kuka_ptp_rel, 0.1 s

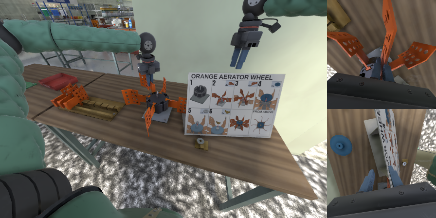R joints 125 38 -109 102 -57 94 -45, 709 -146 298, -14 -4 -99, -96 -25 15, 40. L joints 121 54 -115 116 106 -83 103, 682 266 157, 0 0 -100, 71 -70 0, 7. Torso joints 510. Base. Camera 143 25 476, 72 21 -66, 28 -96 0

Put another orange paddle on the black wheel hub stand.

L: PTP_REL {A1 -0.11, A2 -0.05, A3 -0.01, A4 0.06, A5 -0.09, A6 0.10, A7 0.11}
L: GRIP(0.0)
